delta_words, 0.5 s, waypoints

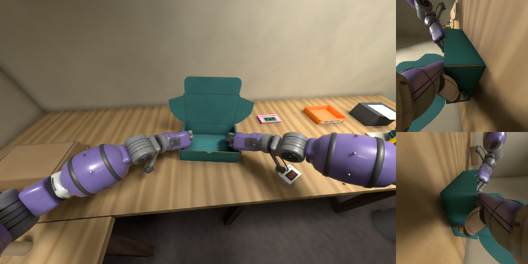R 160 441 371, -7 65 76, -100 -7 -3, 6, tips 15 36 123, 21 56 125, 4 58 124, -12 57 121. L -63 443 385, 3 62 78, -100 9 -4, 5, tips 14 -36 125, 21 -55 125, 4 -57 126, -12 -60 122. Base. Head 0 46. Camera 474, 0 72 69, 100 0 0

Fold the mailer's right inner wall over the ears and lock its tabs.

R right 10 down 2 ccw 2 close 6t501510497i499493497m500499500r500497499 L right 9 down 1 near 9 tipaway 1 ccw 2 close 5t503481494i499506498m500506497r499502499 B500500500 E500500
